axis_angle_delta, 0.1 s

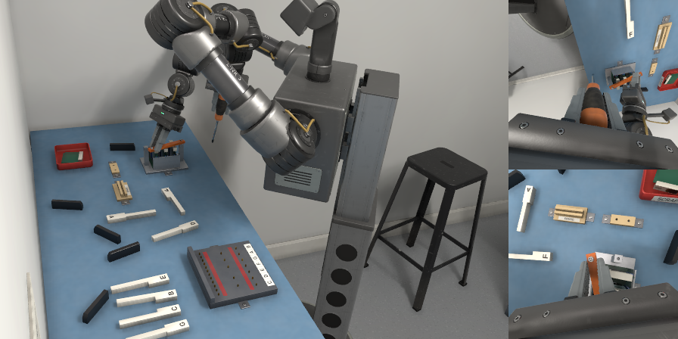R 525 -22 94, 24 41 -88, 85 -52 0, 15. L 317 -13 268, 21 -23 -95, 96 22 16, 29. Base. Camera -78 1337 892, 17 -85 -50, -96 -25 9

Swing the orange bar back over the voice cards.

right position: 1.6 -1.2 0.1; rotation: 0.02 -0.01 -1.00 11.7; gripper: 0.0
left position: 0.0 0.0 0.0; gripper: 0.0
base: 0.0 0.0 0.0
